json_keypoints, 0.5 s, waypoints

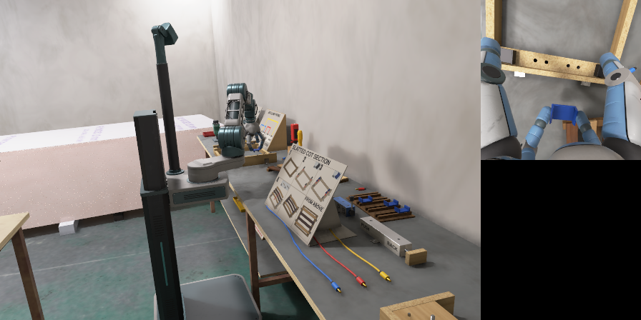R 439 489 131, 7 15 -99, 81 -58 -3, 149, tips 0 -119 142, 93 0 158, 0 49 158, -35 0 158. Base. Camera -111 -1542 597, 22 94 -25, 97 -24 -7
{"arm": {"points": [430.2, 471.1, 249.6, 370.1, 538.4, 133.9, 507.4, 440.1, 128.7], "thumb": [0.0, -118.6, 142.3], "index": [93.2, 0.0, 157.6], "middle": [0.0, 49.3, 157.5], "ring": [-35.2, 0.0, 157.7]}, "base": [0.0, 0.0, 0.000]}

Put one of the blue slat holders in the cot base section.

{"arm": {"points": [373.0, 544.8, 225.9, 318.3, 607.5, 110.0, 444.4, 518.8, 105.2], "thumb": [0.0, -118.6, 142.6], "index": [93.1, 0.0, 157.6], "middle": [0.0, 32.3, 154.0], "ring": [-24.9, 0.0, 154.6]}}
